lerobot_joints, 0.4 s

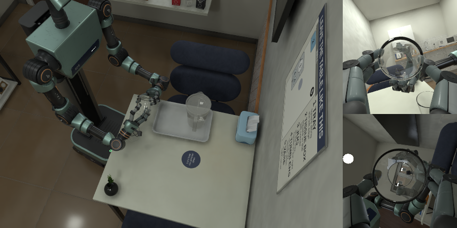R joints 3 1 78 118 -83 69, 472 -38 243, 19 89 42, 23 38 -90, 70, tips 0 -45 145, 12 42 146, -12 43 147. L joints 7 -4 76 112 -89 -30, 461 -1 254, 6 -90 43, -92 -21 -32, 64, tips 0 42 145, 12 -38 147, -12 -40 147. Torso joints 742. Base. Camera 1014 -689 1580, -25 44 -86, 88 47 -1
{"right_j1.pos": 3.3, "right_j2.pos": 1.1, "right_j3.pos": 78.0, "right_j4.pos": 117.6, "right_j5.pos": -83.2, "right_j6.pos": 68.8, "right_grip.pos": 56, "right_thumb_x.pos": 0.0, "right_thumb_y.pos": -45.1, "right_thumb_z.pos": 145.2, "right_index_x.pos": 11.5, "right_index_y.pos": 41.7, "right_index_z.pos": 146.4, "right_middle_x.pos": -11.5, "right_middle_y.pos": 43.0, "right_middle_z.pos": 146.5, "left_j1.pos": 6.7, "left_j2.pos": -3.6, "left_j3.pos": 75.5, "left_j4.pos": 112.0, "left_j5.pos": -89.3, "left_j6.pos": -29.9, "left_grip.pos": 51, "left_thumb_x.pos": 0.0, "left_thumb_y.pos": 42.4, "left_thumb_z.pos": 145.3, "left_index_x.pos": 11.5, "left_index_y.pos": -37.7, "left_index_z.pos": 146.5, "left_middle_x.pos": -11.5, "left_middle_y.pos": -39.6, "left_middle_z.pos": 146.6, "t1.pos": 742.0, "forward.pos": 0.0, "left.pos": 0.0, "turn_left.pos": 0.0}

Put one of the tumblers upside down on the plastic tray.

{"right_j1.pos": 3.6, "right_j2.pos": 1.6, "right_j3.pos": 77.3, "right_j4.pos": 118.2, "right_j5.pos": -83.5, "right_j6.pos": 68.5, "right_grip.pos": 69, "right_thumb_x.pos": 0.0, "right_thumb_y.pos": -53.5, "right_thumb_z.pos": 145.2, "right_index_x.pos": 11.5, "right_index_y.pos": 52.8, "right_index_z.pos": 146.5, "right_middle_x.pos": -11.5, "right_middle_y.pos": 52.8, "right_middle_z.pos": 146.6, "left_j1.pos": 6.7, "left_j2.pos": -3.4, "left_j3.pos": 75.5, "left_j4.pos": 112.3, "left_j5.pos": -89.4, "left_j6.pos": -29.9, "left_grip.pos": 39, "left_thumb_x.pos": 0.0, "left_thumb_y.pos": 4.5, "left_thumb_z.pos": 134.3, "left_index_x.pos": 11.5, "left_index_y.pos": -9.2, "left_index_z.pos": 139.7, "left_middle_x.pos": -11.5, "left_middle_y.pos": -8.9, "left_middle_z.pos": 139.8, "t1.pos": 742.1, "forward.pos": 0.0, "left.pos": -0.1, "turn_left.pos": 0.0}
